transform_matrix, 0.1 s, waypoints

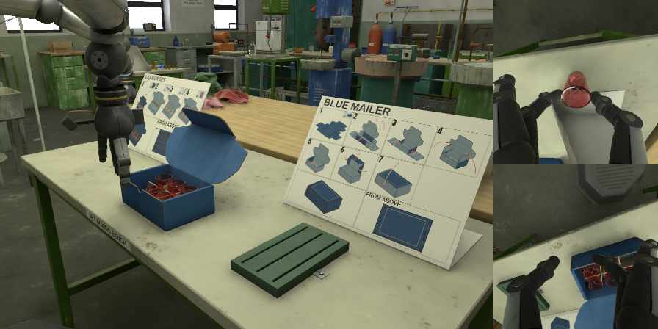R 356 -325 931, 1 0 -100, 3 100 0, 51, tips 0 -35 145, 23 98 133, 0 34 146, -23 103 129. L 559 503 851, -3 -17 -99, 100 3 -4, 41, tips 0 31 145, 23 -93 137, 0 -28 146, -23 -95 135. Base. Camera 214 -1123 1220, 46 82 -33, 87 -49 -1
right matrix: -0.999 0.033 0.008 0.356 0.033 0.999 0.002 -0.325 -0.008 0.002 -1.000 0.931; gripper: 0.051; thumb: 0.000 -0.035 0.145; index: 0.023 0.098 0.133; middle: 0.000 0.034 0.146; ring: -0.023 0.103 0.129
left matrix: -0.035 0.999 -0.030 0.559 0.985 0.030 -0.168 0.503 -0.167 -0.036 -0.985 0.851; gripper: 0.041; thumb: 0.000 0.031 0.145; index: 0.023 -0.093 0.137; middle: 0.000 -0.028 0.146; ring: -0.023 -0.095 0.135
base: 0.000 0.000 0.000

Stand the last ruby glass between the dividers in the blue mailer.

right matrix: -0.999 0.033 0.009 0.356 0.033 0.999 0.002 -0.325 -0.009 0.002 -1.000 0.931; gripper: 0.052; index: 0.023 0.102 0.129
left matrix: -0.130 0.991 -0.015 0.539 0.977 0.125 -0.170 0.506 -0.167 -0.037 -0.985 0.892; gripper: 0.027; thumb: 0.000 0.021 0.143; index: 0.023 -0.086 0.141; middle: 0.000 -0.013 0.142; ring: -0.023 -0.088 0.139
